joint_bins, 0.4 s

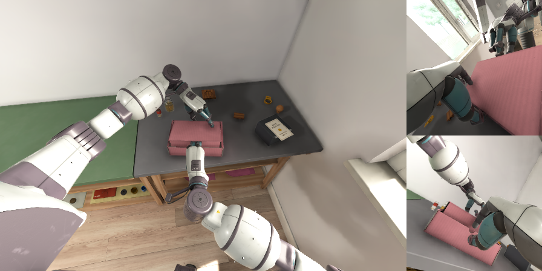R joints 24 21 -72 115 -57 -65 77, 492 150 80, 71 17 -69, 67 15 73, 11, tips 21 36 153, 23 80 154, 9 55 93. L joints 53 35 -44 72 108 -88 -95, 659 159 87, -4 -35 -94, 40 85 -34, 58, tips 23 -5 153, 20 -113 155, 9 -54 92. Torso joints 558. Base. Camera 115 18 710, 59 15 -79, 25 -97 0

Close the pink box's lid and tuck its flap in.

132 127 130 139 138 122 116 30 128 128 128 128 128 128 128 128 128 129 128 127 129 126 128 128 124 128 130 128 127 128 127 128 128 129 128 128 128 128
